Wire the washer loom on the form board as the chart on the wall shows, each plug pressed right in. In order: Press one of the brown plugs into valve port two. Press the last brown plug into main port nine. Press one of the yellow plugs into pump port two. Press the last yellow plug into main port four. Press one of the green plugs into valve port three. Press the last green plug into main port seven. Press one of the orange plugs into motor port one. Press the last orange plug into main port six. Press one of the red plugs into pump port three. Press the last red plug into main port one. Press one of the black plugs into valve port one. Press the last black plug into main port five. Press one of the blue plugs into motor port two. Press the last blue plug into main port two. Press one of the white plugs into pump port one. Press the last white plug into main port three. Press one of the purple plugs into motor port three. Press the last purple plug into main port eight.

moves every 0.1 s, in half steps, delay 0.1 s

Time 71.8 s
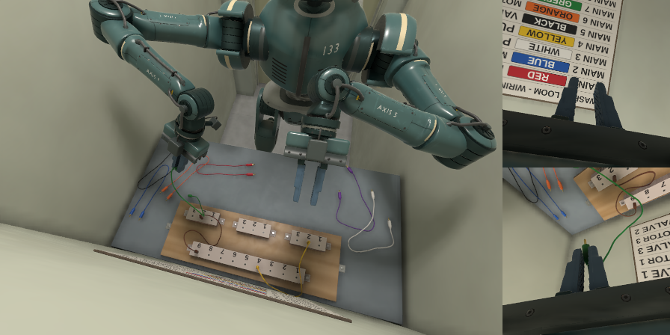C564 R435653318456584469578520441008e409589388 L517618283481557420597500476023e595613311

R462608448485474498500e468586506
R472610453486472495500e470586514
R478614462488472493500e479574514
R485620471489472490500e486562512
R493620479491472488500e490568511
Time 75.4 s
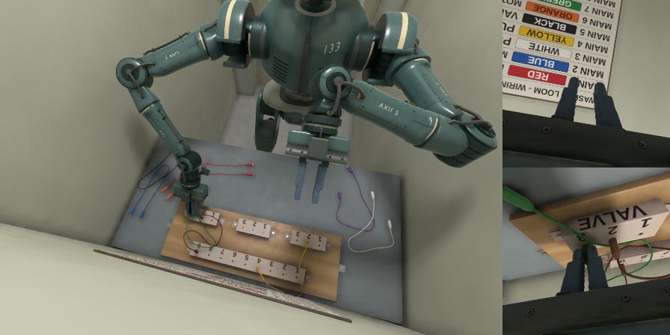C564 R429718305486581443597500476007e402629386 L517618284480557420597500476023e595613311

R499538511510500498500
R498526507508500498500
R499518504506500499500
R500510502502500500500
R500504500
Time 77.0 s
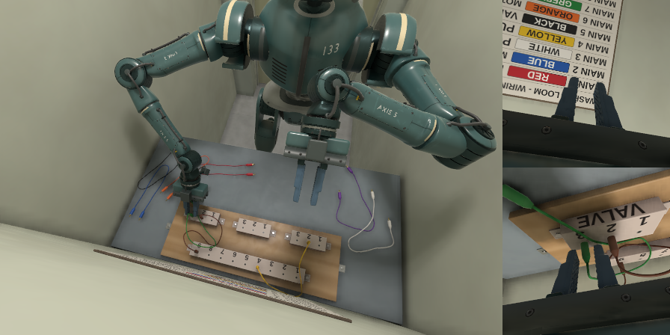C564 R429716305486581443597500476022e402628388 L517618283481557420597500476023e595613311

R503438536521490509510
R501438537532484513500e494460516 Le498500500
R497444538541478515500
R492450535545476514500
R485460532545474514500
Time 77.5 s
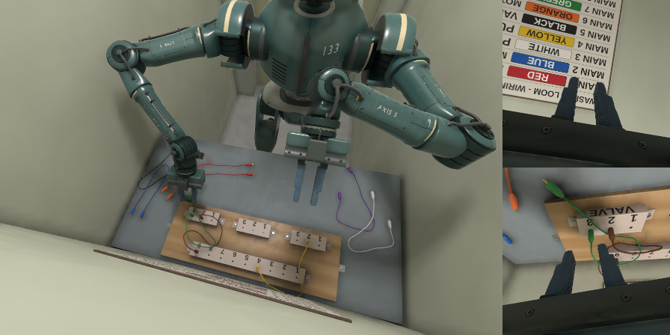C564 R429701314484590459599512488032e400619393 L517618283481557420597500476023e595613311

R480484534546474509500
R478508534545474507500
R481528530545474507500
R483540523545472505500e517512452
R486546518546472503500e521526445
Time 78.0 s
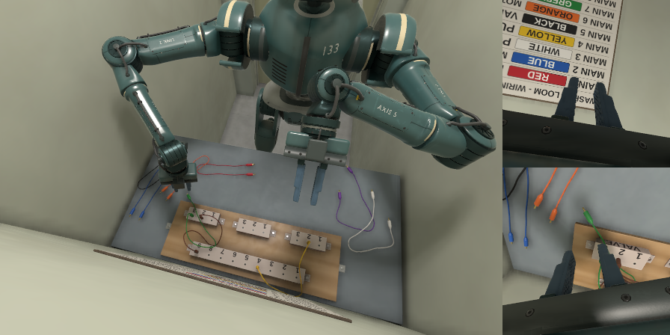C564 R424698323481598494596520518032e402614387 L517618283481557420597500476023e595613311

R489550515545474499500e527526442
R492554510543476498500
R495552505536478497500
R497546503528482497500
R498536500520488497500
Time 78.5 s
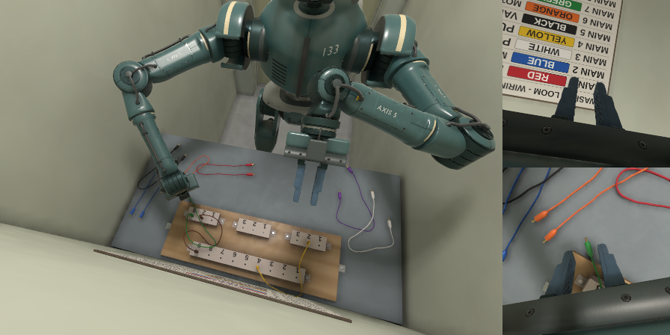C564 R422710327479594526589507544032e410622372 L517618283481557420597500476023e595613311

R498518500510494500500
R500506500
hold
R500500500500500500500
hold
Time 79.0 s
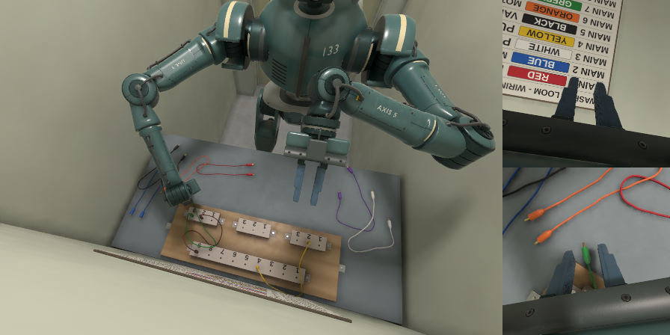C564 R421717327478591536586500551032e413625367 L517618283481557420597500476023e595613311

R500500498498500500485
R499508496495502505500
R497518495490504511500
R497528495483506516500
R497532495480506519500e498516507
R497530497487504514500e500524502
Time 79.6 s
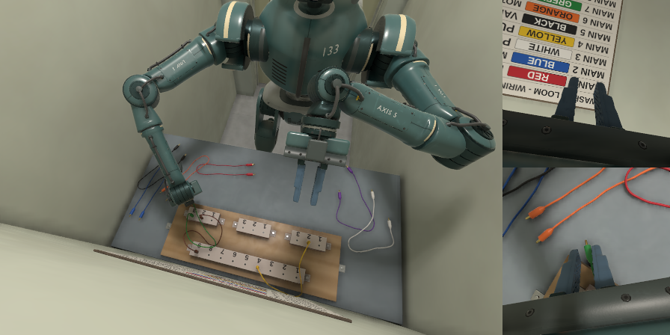C564 R421720326472591530587510549017e413626367 L517618283481557420597500476023e595613311

R498526499495502505500
R500516500
R500506500
R500502500
hold
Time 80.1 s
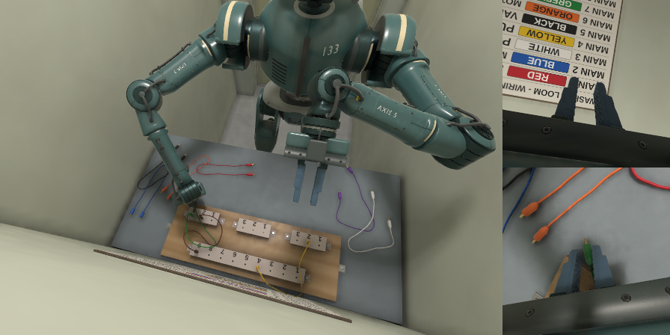C564 R420725325467591525587518546017e414630367 L517618283481557420597500476023e595613311

hold
R500500500500500500483
hold
hold
hold
hold
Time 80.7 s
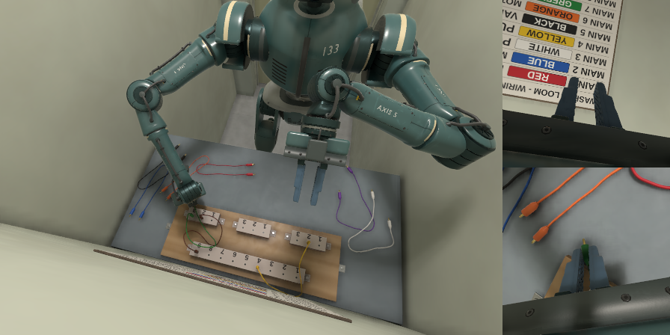C564 R420725325467591525587518546008e414630367 L517618283481557420597500476023e595613311

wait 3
R503480495498500500500
R508456490496502499500
R514430480487504497500
R519412470478506493500
R528400456469508491500e479448530 Le500498500
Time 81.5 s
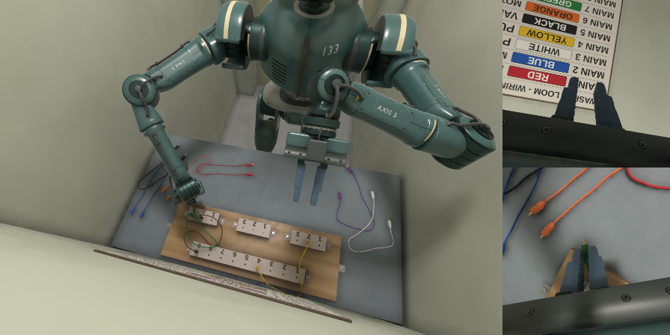C564 R422717323468592521587520544008e412626369 L517618283481557420597500476023e595613311

R537400443462510489500e485452524
R547412424457512486500
R556428410454514482500
R565448397452516481500
R570464390452514479500
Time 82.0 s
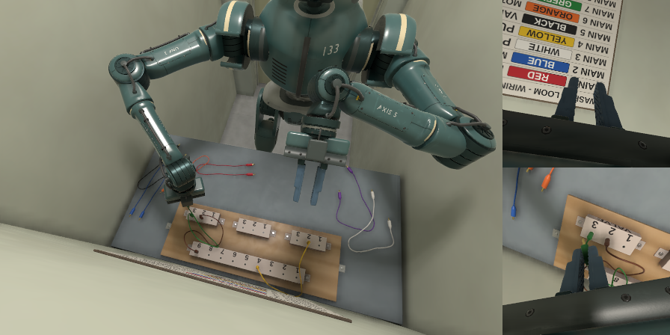C564 R433693306480597490594522527008e408616374 L517618283481557420597500476023e595613311

R571484388452514479500e522514466
R570504390453512479500e527524460
R565532397457510478500e531538457
R556560412462510479500
R538582439469508483500
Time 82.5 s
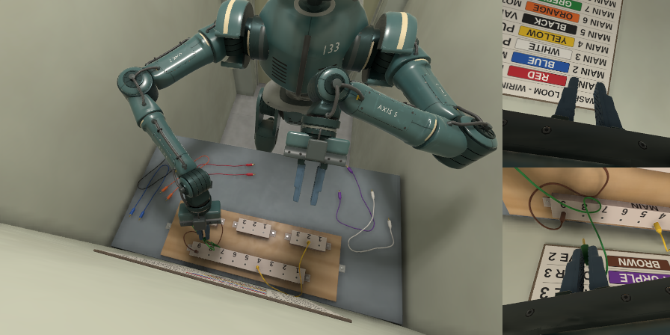C564 R451691277495587452599510508008e415621364 L517618283481557420597500476023e595613311

R522590466476506485500
R509582485484502492500
R501560498493500496500
R500534502498500499500
R500512502
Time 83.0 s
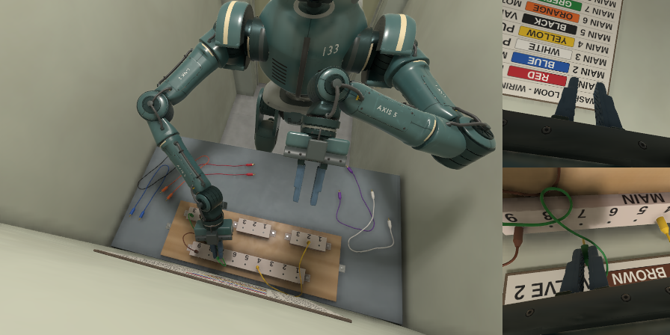C564 R457710268502577436600500502008e420637361 L517618283481557420597500476023e595613311

hold
hold
hold
R499508502
R499512504
R499514504
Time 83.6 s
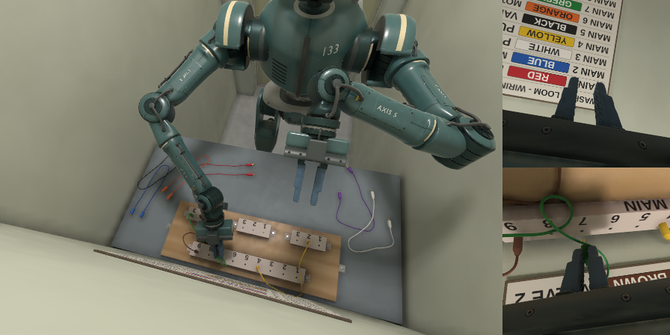C564 R457712268501577436600500502008e420638361 L517618283481557420597500476023e595613311

R500514502
R499512496
R500510490
R499508494502500500500
R498512500e506496492
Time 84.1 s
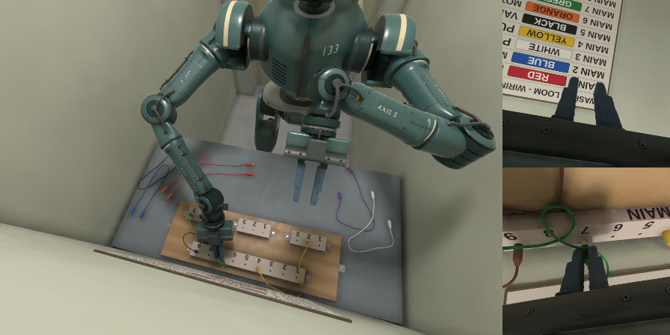C564 R457715268502577436600500502008e421640361 L517618283481557420597500476023e595613311

R499514504e503498497
R499514504504500501500
hold
hold
hold
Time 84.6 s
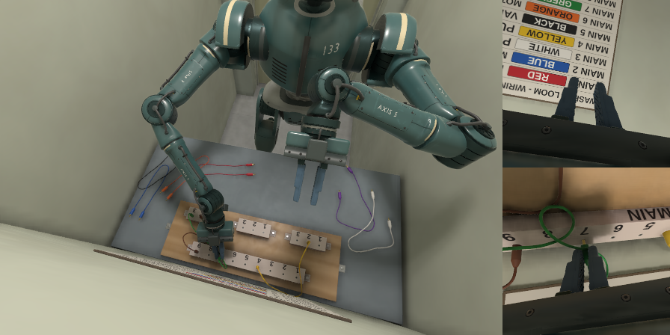C564 R457716268502577436600500502008e422639360 L517618283481557420597500476023e595613311

R498526507504502501500
R498540507506502500500
R497550511510500500500
R497558513513500501500
R498564515515500501500
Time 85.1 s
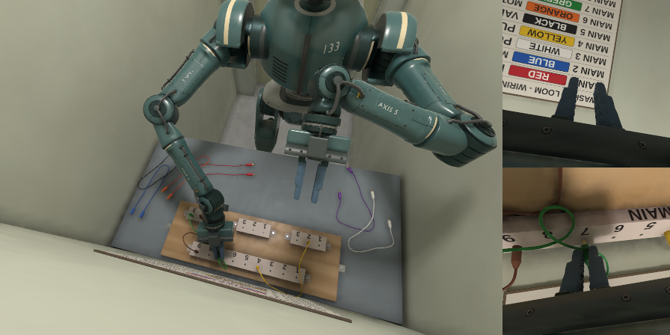C564 R457716267501576435600499502009e422640360 L517618284480557420597500476023e595612311

R498570515516500500500
hold
hold
hold
R496552516515500501500
R496536516513500501500
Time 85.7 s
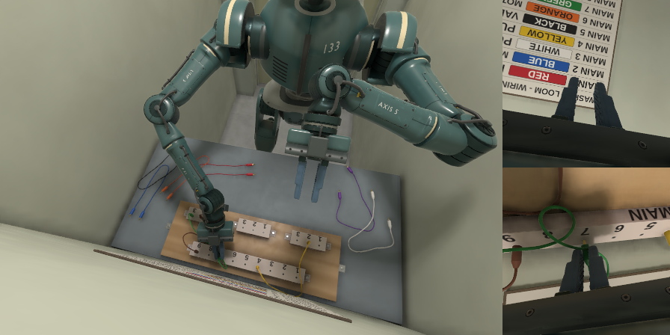C564 R457716267501576435600500501009e422641360 L517618285480557420597500476023e595613311

R496530517
R497526519510500500500
hold
R497524513
hold
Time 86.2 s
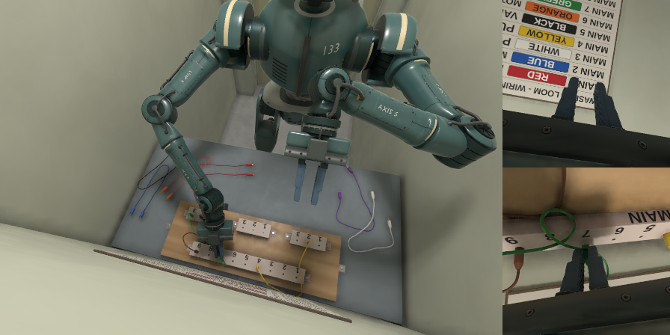C564 R457716268502577436600499502008e421640361 L517618284481557420597500476023e595613311

hold
R498528509
R497534505
R496542507510500500500
R496548509
R495552512513502501500
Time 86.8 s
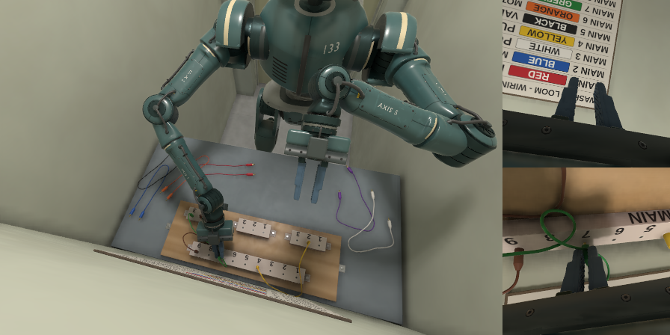C564 R457716268502577436600499502007e422641361 L517618284480557420597500476023e595612311

R495556512
R495558512
hold
R495558512515500501500
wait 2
R496544509511500501500
R496530507508500500500e505500495
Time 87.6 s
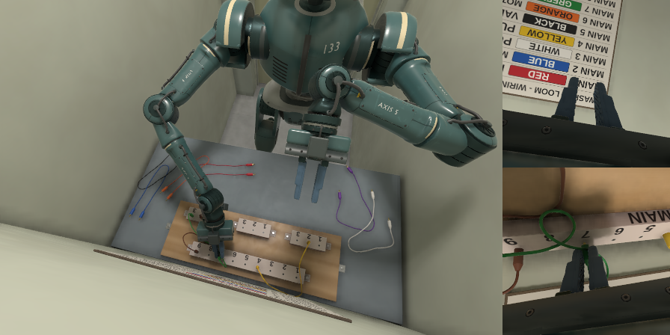C564 R457716268502576435600499502008e422641361 L517618284480557420597500476023e595613311

R497518505506500500500e503494495
R499508502504502499500
R498504500502502500500
R500500498500500500500
R500498498
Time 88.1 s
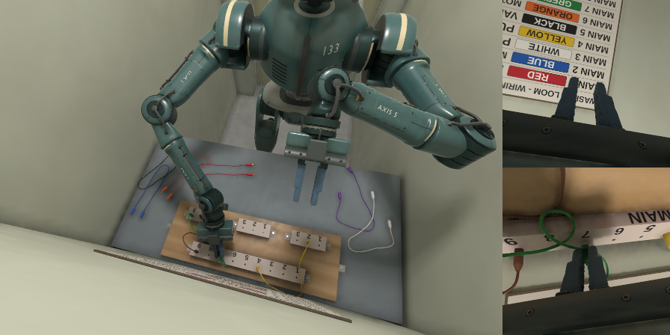C564 R457716268502576436600499502008e421640361 L517618283481557420597500476023e595613311

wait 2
R500498500500500500511
hold
R500502498
R500508498
hold
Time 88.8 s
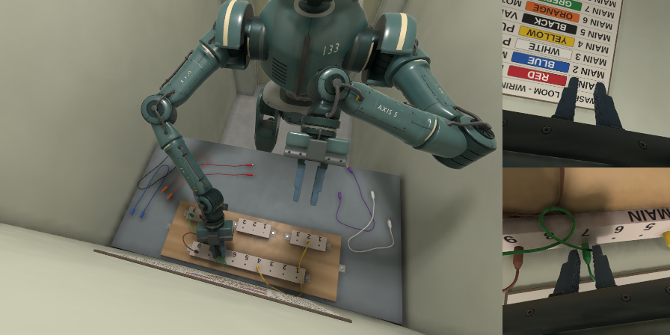C564 R457716268502576436600499502018e421640361 L517618283481557420597500476023e595612311

hold
R500500500500500500482
hold
hold
R500502500
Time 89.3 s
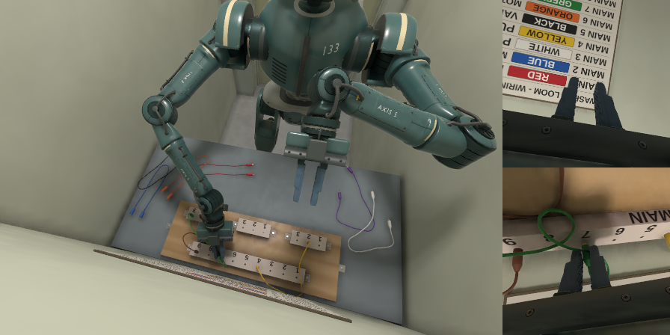C564 R457717268502577436600499502010e422640361 L517618283481557420597500476023e595612311

hold
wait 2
R499518504504500501500
R498532509508500500500
R497542511
R497550513510502500500
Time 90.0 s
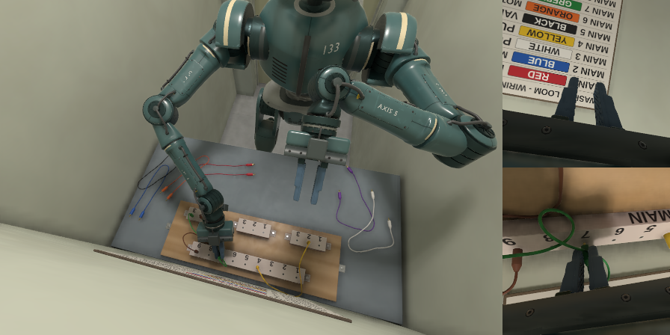C564 R457717268502577436600499502008e422640360 L517618284481557420597500476023e595612311

R495554514515502501500
R496558516
R496560516
hold
hold
R497544511513500501500
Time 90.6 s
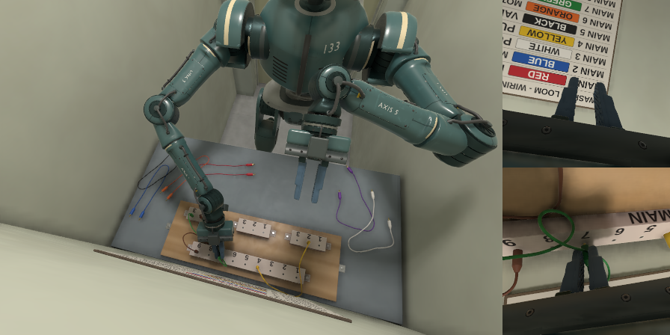C564 R457717268502576435600498502008e422641361 L517618284480557420597500476023e595613311

R496530507508500500500
R497518505506500500500
R498508500502502500500
R500504500e503494495
R500500498500500500500
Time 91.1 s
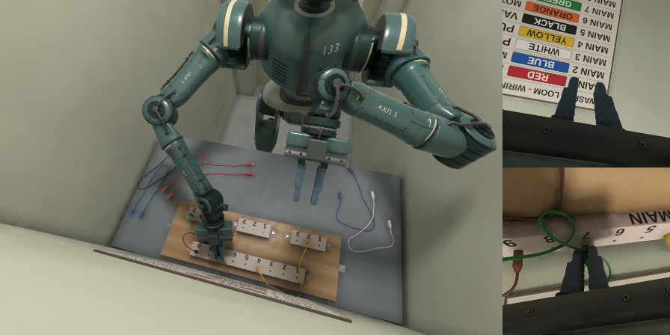C564 R457717268503576435600498502007e421641361 L517618283481557420597500476023e595613311

R500498498
hold
hold
R499518502504500501500
R498534509508500500500
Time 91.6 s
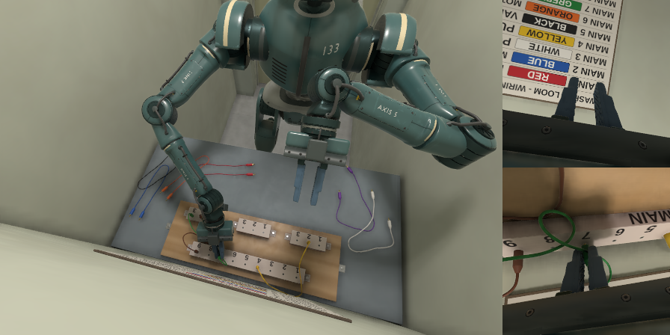C564 R457717268503577436600498502007e421640361 L517618283481557420597500476023e595612311

R497546511510502500500
R495554514
R496560516513500501500
R496562516515500501500
R496560516
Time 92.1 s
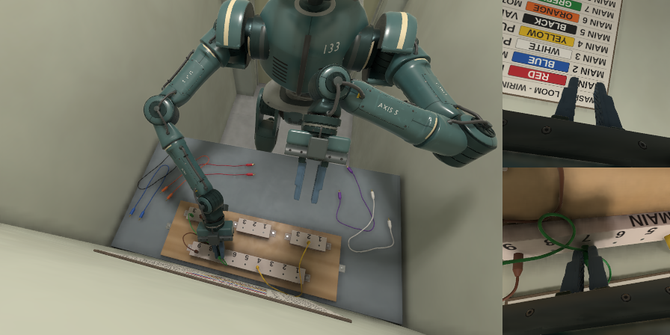C564 R457718268503576436600498502008e422641361 L517618284480557420597500476023e595612311

hold
hold
R495544512513500501500
R496530509508500500500
R497518505506500500500
R499510502502500500500
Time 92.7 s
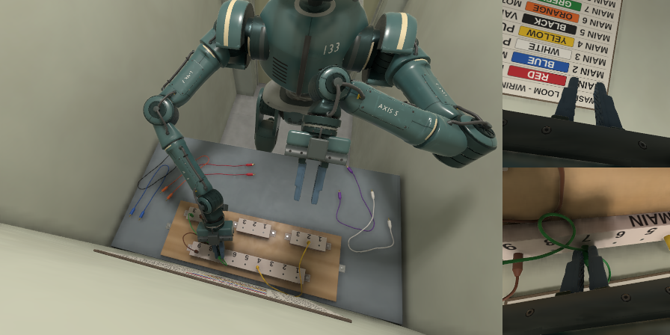C564 R457718268503576435600497502008e421641361 L517618284481557420597500476023e595613311

R498502500
R500496498500502500500
hold
R500494498498500500500
hold
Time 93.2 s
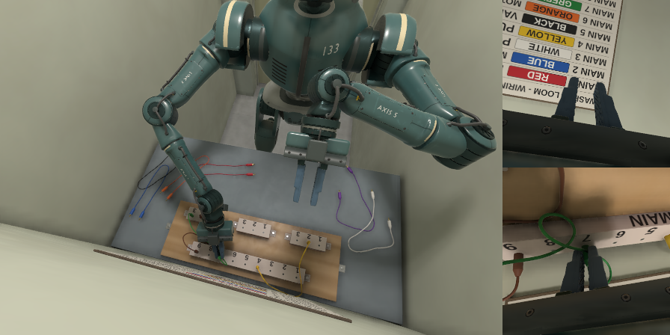C564 R457718268503577436600497502007e421641361 L517618283481557420597500476023e595613311

hold
R497520505504500501500e506498492
R497542511510500500500
R494558516515502501500
R495570520516502500500
R493572520
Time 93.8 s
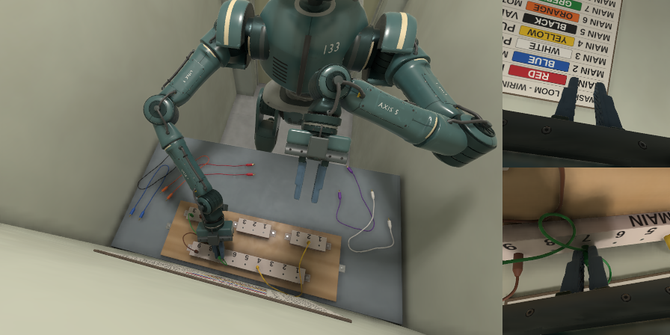C564 R457718268504577436600497502008e422641360 L517617284480557420597500476023e595612311

R493572520519502501500
R493572520519502501500
hold
hold
R496552516515502501500
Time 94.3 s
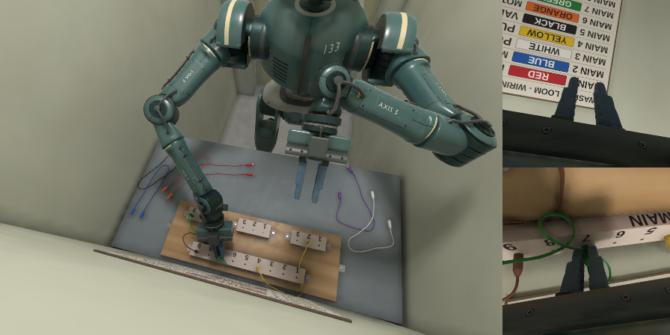C564 R457718268504577436600497502008e422641360 L517618284480557420597500476023e595613311

R496536509510500500500
R498522507506500500500
R497510503502500500500
R498502500
R500496498500500500500
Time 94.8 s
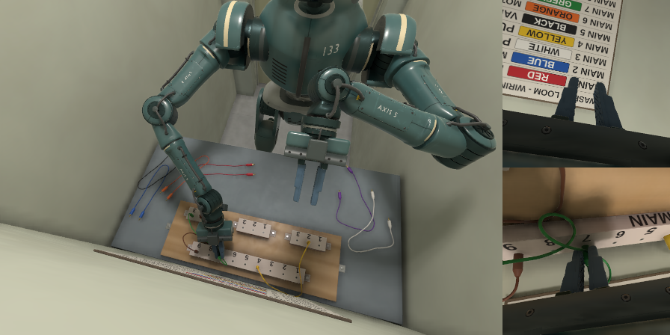C564 R457718268504577436600497503008e421641361 L517618283481557420597500476023e595613311

hold
R500494498
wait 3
Re497526513
Re496546524
Re499552527
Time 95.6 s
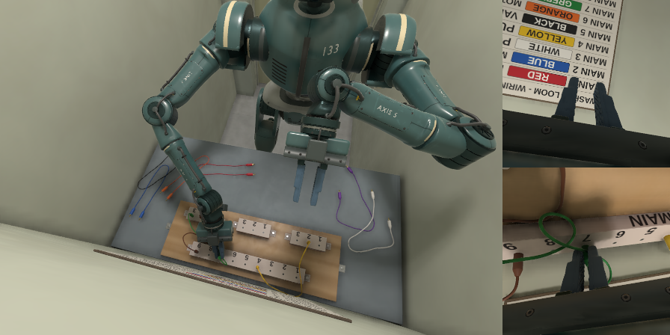C564 R457718268504578437600497502007e421643362 L517618283481557420597500476023e595613311

Re502550526
Re506550525
Re510550522
Re514550523
R500496498e518550522
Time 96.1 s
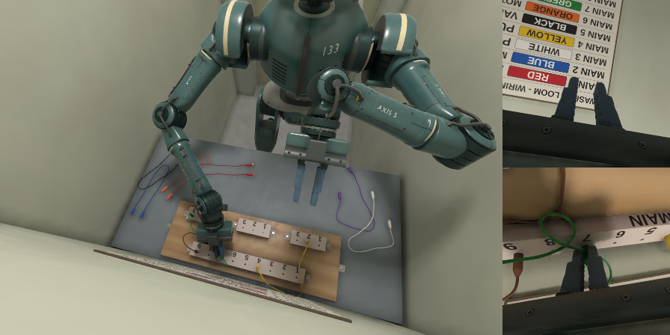C564 R457718268504578437600497502007e422656368 L517618283481557420597500476023e595613311

Re520548522
Re524550521
Re530548519
Re535548518
Re539546517
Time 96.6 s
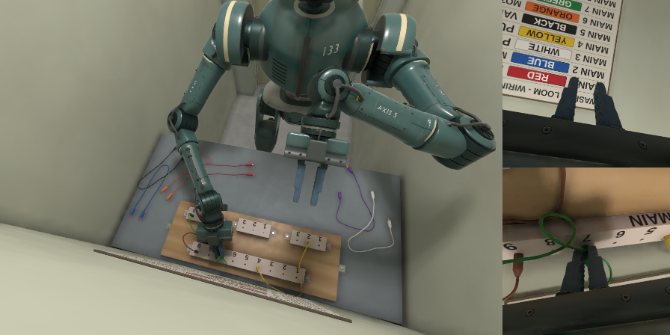C564 R457718268504577437600497502007e429669373 L517618283481557420597500476023e595613311

Re543544516
Re547542513
Re550540512
Re556538509
R500496500e555532507
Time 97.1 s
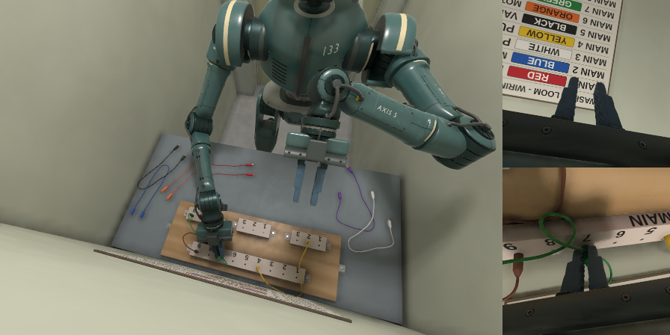C564 R457718268504577437600496502007e440680376 L517618283481557420597500476023e595613311

Re538520505
hold
hold
R500496500498500500515
hold
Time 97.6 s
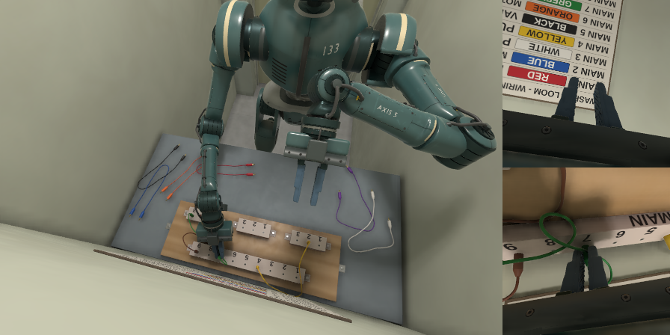C564 R457718268504577437600496502007e448684377 L517618283481557420597500476023e595613311

R500498500
hold
hold
R502492508
R500476518
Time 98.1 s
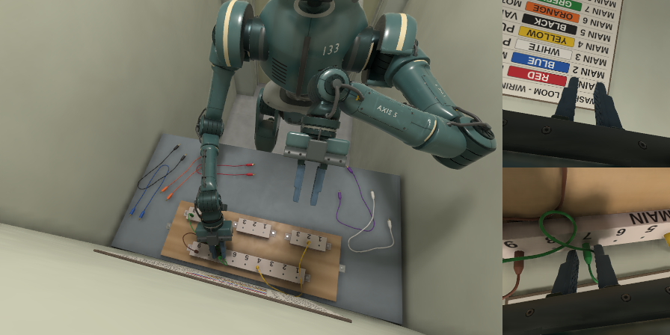C564 R457717268504577436600497502022e448684377 L517618283481557420597500476023e595613311

R493460531498494499500
R488450542491482498510
R479452547485468498500
R470458547479456497500
R466464546475452500500
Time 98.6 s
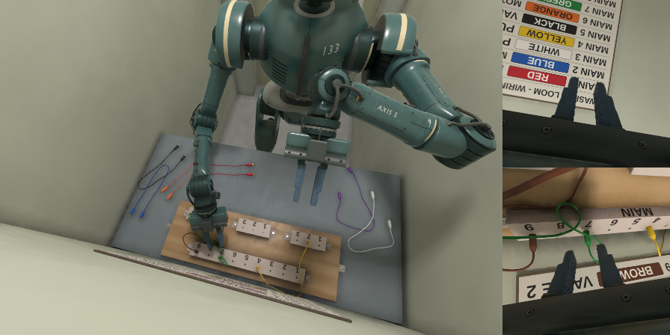C564 R454707277513573432599496515032e440685386 L517618283481557420597500476023e595613311

R465470542472454503500
R463474540468456506500
R461478541465458509500
R457480542462460514500
R456482540462464520500
